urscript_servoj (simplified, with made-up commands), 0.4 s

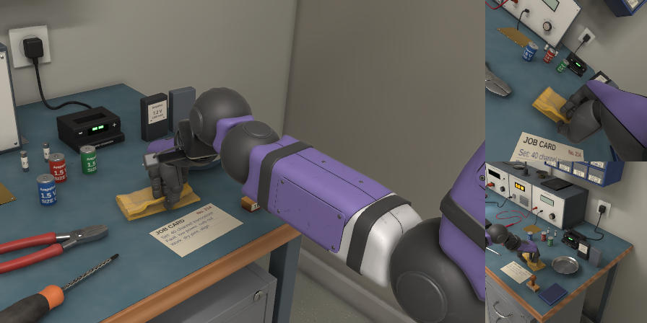R joints 1 10 90 11 -57 -3, 565 -33 875, 11 -2 -99, 98 -17 11, 15, tips 15 32 122, 21 62 123, 4 63 123, -13 63 119, -27 64 108. Torso joints 361. Camera -21 379 1331, 62 -62 -48, -68 -73 7
servoj([0.0205, 0.1723, 1.5770, 0.1957, -0.9895, -0.0525])
rq_move(214)
set_thumb([0.015, 0.032, 0.122])
set_index([0.021, 0.062, 0.123])
set_middle([0.004, 0.063, 0.123])
set_ring([-0.013, 0.063, 0.119])
set_little([-0.027, 0.064, 0.108])
set_torso([0.361])

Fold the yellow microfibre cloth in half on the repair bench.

servoj([0.0154, 0.1434, 1.6203, 0.2069, -1.0031, -0.0600])
rq_move(203)
set_thumb([0.015, 0.030, 0.122])
set_index([0.021, 0.065, 0.123])
set_middle([0.004, 0.065, 0.123])
set_ring([-0.013, 0.066, 0.119])
set_little([-0.027, 0.068, 0.108])
